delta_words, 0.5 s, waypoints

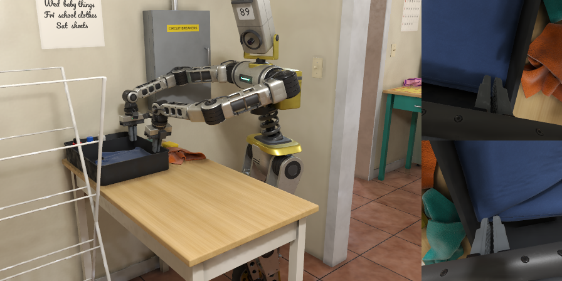R -391 539 1902, 0 100 0, -79 0 -61, 7. L -253 540 1722, -18 96 23, 80 0 60, 6. Base. Camera 631, 0 28 96, 100 1 0

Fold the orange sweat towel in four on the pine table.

R right 17 up 48 near 2 tipnear 3 cw 3 open 39 L right 29 up 44 near 6 tipnear 1 ccw 6 tipright 3 open 40
